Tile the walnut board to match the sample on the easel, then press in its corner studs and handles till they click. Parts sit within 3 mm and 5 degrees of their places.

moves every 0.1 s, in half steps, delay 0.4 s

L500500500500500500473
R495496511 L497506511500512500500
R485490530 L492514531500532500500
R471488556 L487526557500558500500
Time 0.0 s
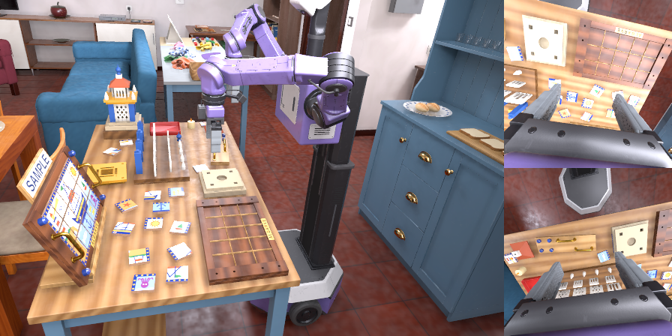C528 R487606597500600500524500403094e504537678 L478613498500600500524500403094e561549488

R459488580e505522569 L481536579500578500500
R449490598e507532582 L477544595500594500500e450522499
R442494611e510542590 L475552606500602500500e441526504
R438496615e514546589 L473558611500606500500e431528511
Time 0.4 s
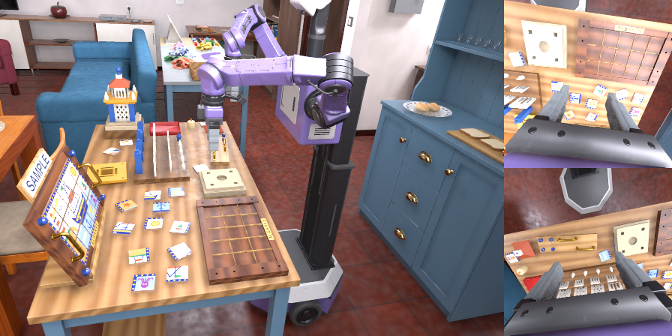C528 R487606598500600500524500403094e505537680 L478614500500600500517500401067e560550488

R438498618e517550586 L473562614501608501500e425528517
R437500620e514556580 L473562614501608501500e423530522
R438504621e508570578 L473564614501608501500e420536528
R440506617e507570568 L473566614501608501500e417540534
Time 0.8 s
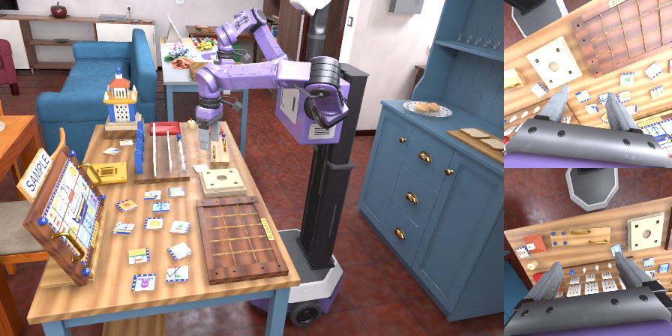C528 R477604617500600499524499403094e506542693 L473622517500600499457500409067e552553488

R442508608e509562556 L473568611500608500500e417546539
R450510591e511548541 L473572608503608500500e419552544
R461512571 L473574605501608501500e420560548
R477510547 L475580601501608501500e424566552
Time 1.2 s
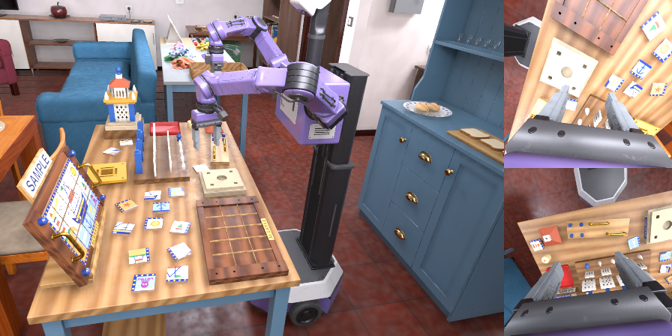C528 R466604637500600499524499403094e508552708 L468633537500600499411500455067e538558492

R489506523 L477584598501608501500e429572556
L480588587501606501500e439578552
R499500501 L483588572501600501500e450580546
L487582551501586501500e465572533
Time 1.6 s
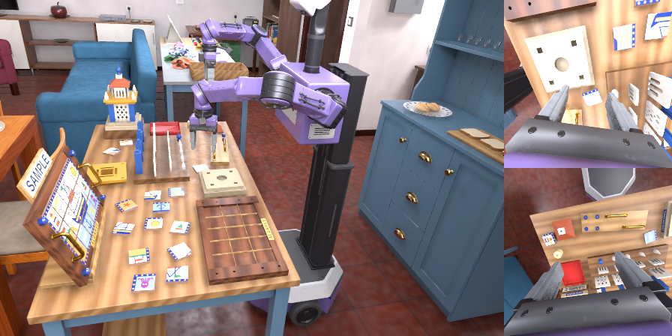C528 R458606653500600499524499403094e510562717 L463646556500600500402501519067e523566499

L491570533501572501500e476560524
L495550517500548503500e487542513
L497526506500526503500
hold
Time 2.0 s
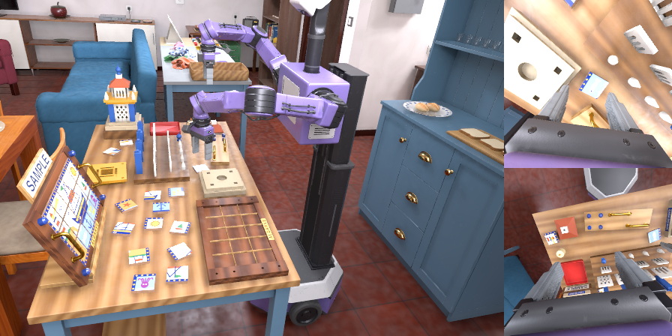C528 R457606655500600500524500403094e510564718 L460661571501600500432501574067e512579509

hold
hold
L500518497
L499534496
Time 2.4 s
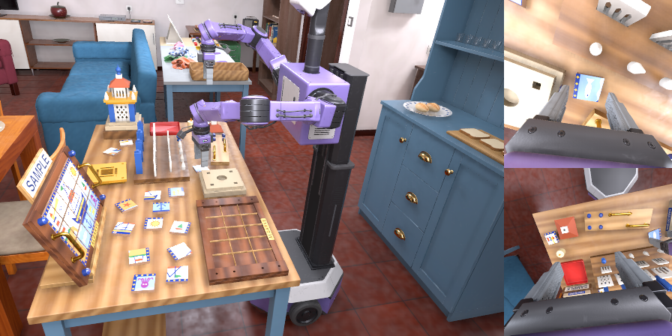C528 R457606655500600500524500403094e510564718 L459669574500600500456500590067e509588512

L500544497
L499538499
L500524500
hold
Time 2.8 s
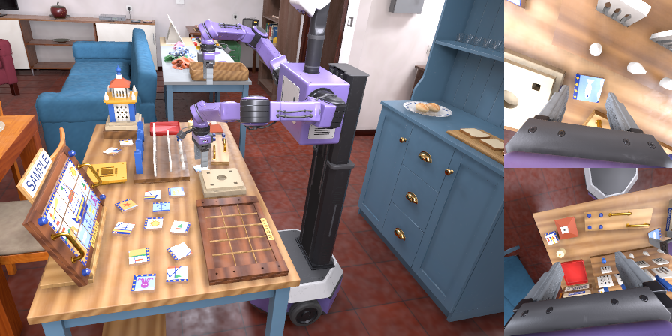C528 R457606655500600500524500403094e510564718 L459671574500600500456500590067e509588512

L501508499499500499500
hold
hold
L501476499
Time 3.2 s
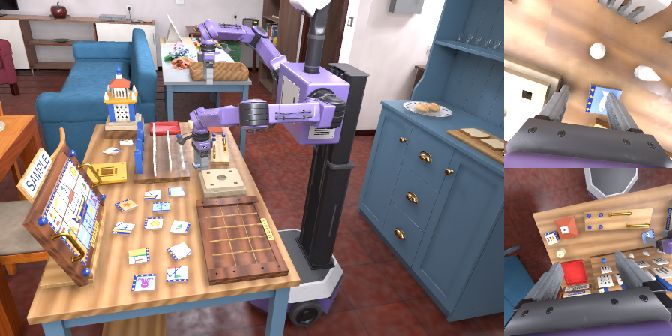C528 R457606655500600500524500403094e510564718 L459676574499600501456499590067e508591513

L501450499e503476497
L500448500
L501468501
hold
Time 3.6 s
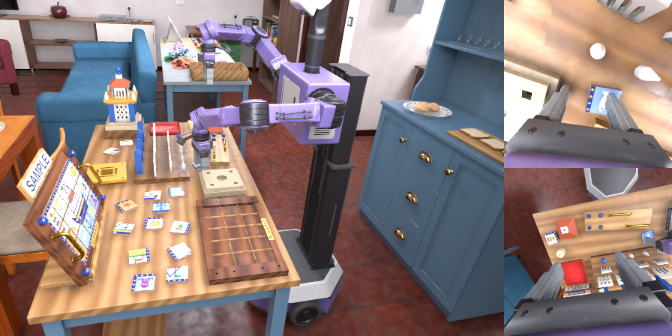C528 R457606655500600500524500403094e510564718 L459676574500600501456499590067e508591512

L500498500
hold
R500504503500498500473 L500498500
R497518520500482500500 L500478500
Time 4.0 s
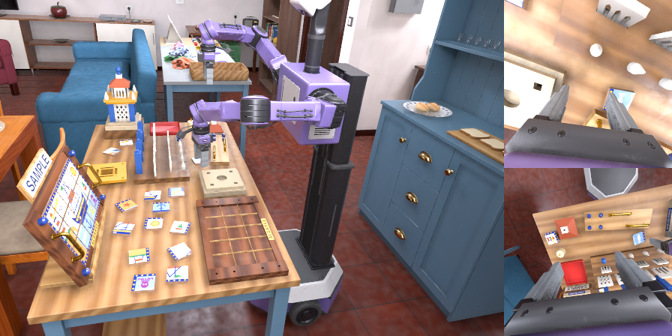C528 R457606655500600500524500403094e510564718 L459669574500600500456500590067e509588512

R495538540500464500500 L501456496
R490564565500442500500 L505434483
R487584582500428500500 L516422463e528462460
R484602596500416500500 L529418430
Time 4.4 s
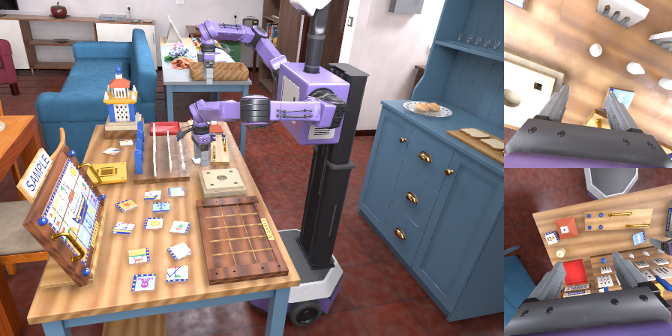C528 R457607655500600500525500403071e510564718 L459668574500600500456500590067e509588512

R483612601500412500500 L542424399
R485622602501408501500 L550434376
R485626599501408501500 L556444365e598482400
R487632594501406501500 L559452362e607494404
